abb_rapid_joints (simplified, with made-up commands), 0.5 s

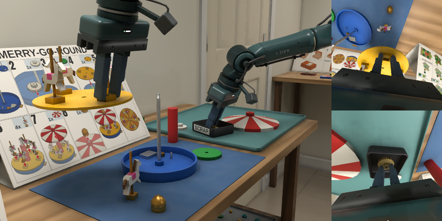R joints 66 53 -86 97 -125 61 -128, 537 -271 31, 40 1 -92, 0 100 1, 15. L joints 110 48 -110 111 88 -74 61, 479 201 199, 25 -1 -97, 2 100 0, 22. Torso joints 400. Base. Camera 56 610 293, 58 -79 -22, -81 -59 -1
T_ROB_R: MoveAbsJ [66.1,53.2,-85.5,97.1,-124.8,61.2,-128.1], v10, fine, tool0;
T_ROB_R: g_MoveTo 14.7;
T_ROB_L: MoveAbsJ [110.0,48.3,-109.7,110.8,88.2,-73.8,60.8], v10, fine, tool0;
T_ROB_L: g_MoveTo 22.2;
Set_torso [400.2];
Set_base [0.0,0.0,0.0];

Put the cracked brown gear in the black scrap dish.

T_ROB_R: MoveAbsJ [65.9,53.2,-85.5,97.2,-125.2,61.3,-127.4], v10, fine, tool0;
T_ROB_R: g_MoveTo 27.7;
T_ROB_L: MoveAbsJ [110.0,48.4,-109.7,111.0,88.0,-73.8,60.9], v10, fine, tool0;
T_ROB_L: g_MoveTo 0.2;
Set_base [-0.2,-0.2,0.0];
